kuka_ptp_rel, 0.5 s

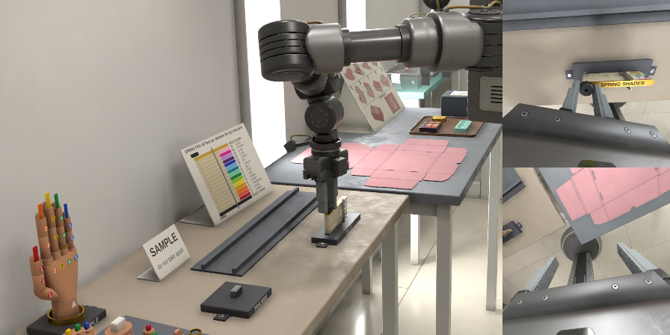R joints 139 17 -124 139 -45 20 -155, 356 -151 296, 0 0 -100, 0 -100 0, 110. L joints 94 49 -118 126 -68 -12 -18, 393 319 82, 0 0 -100, -5 -100 0, 25. Torso joints 767. Camera -532 1737 665, 60 -75 -28, -79 -61 -6

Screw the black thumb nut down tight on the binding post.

R: PTP_REL {A1 0.90, A2 0.33, A3 0.33, A4 -0.29, A5 -0.06, A6 1.31, A7 -0.19}
L: PTP_REL {A1 1.66, A2 -0.15, A3 -1.01, A4 0.55, A5 0.29, A6 0.71, A7 -62.89}
L: GRIP(18.9)
SET_torso({t1 -6.5})
